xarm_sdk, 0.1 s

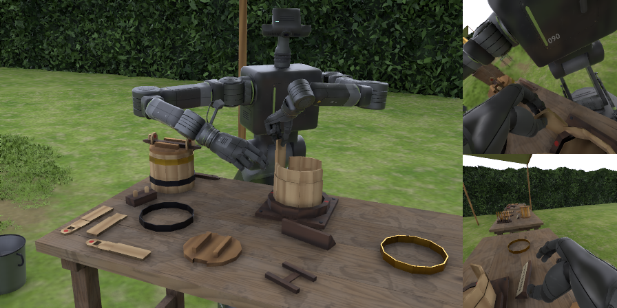R 474 -316 227, 3 70 -72, 95 19 23, 54, tips 15 12 124, 23 81 125, 6 81 125, -10 41 66, -21 40 60. L 267 -131 218, -8 7 -99, 96 27 -6, 4, tips 15 -37 124, 24 -56 125, 6 -55 125, -10 -43 56, -22 -42 51. Base. Camera 1555 -808 638, -89 34 -31, 36 93 0
right.set_servo_cartesian([474.3, -315.8, 226.9, 162.5, -41.2, 113.3])
right.set_gripper_position(480)
right.move_thumb(15.1, 12.0, 124.4)
right.move_index(23.3, 81.3, 125.3)
right.move_middle(5.8, 81.2, 125.5)
right.move_ring(-10.0, 40.5, 66.2)
right.move_little(-21.1, 39.5, 59.6)
left.set_servo_cartesian([267.1, -130.9, 217.6, -176.5, -5.1, 105.1])
left.set_gripper_position(31)
left.move_thumb(14.5, -37.2, 124.4)
left.move_index(24.1, -56.2, 125.2)
left.move_middle(6.2, -55.3, 125.3)
left.move_ring(-10.0, -43.2, 55.7)
left.move_little(-21.9, -41.7, 50.6)
base.move(0.0, 0.0, 0.0)

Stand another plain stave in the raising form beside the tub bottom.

right.set_servo_cartesian([474.2, -316.1, 226.8, 162.5, -41.2, 113.2])
right.set_gripper_position(481)
right.move_thumb(14.8, 11.7, 124.4)
right.move_index(23.2, 81.5, 125.3)
right.move_middle(5.7, 80.8, 125.6)
right.move_ring(-10.0, 40.5, 65.8)
right.move_little(-21.7, 39.6, 59.1)
left.set_servo_cartesian([270.7, -130.0, 206.2, -177.5, -5.7, 104.4])
left.set_gripper_position(0)
left.move_thumb(14.6, -48.6, 120.7)
left.move_index(23.2, -51.9, 123.6)
left.move_middle(5.8, -48.4, 122.1)
left.move_ring(-10.3, -42.6, 56.0)
left.move_little(-21.3, -41.2, 51.0)
base.move(-0.1, 0.2, 0.0)
